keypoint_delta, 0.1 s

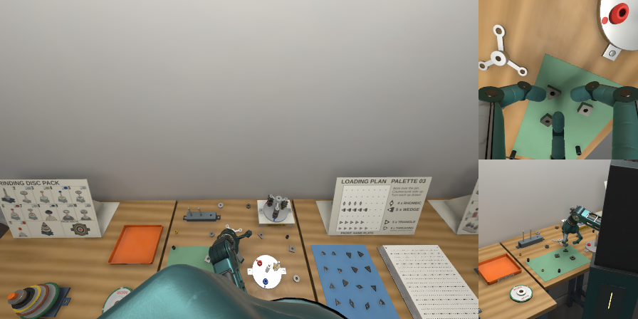R -45 830 240, 1 100 -1, -12 -1 -99, 38, tips 0 -28 137, 24 14 136, -23 13 136. Base. Head 50 46. Camera 1729, 0 72 69, 100 0 0

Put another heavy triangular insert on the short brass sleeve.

R485525504492500497505501505i499500500m500500500 B500500500 E500500
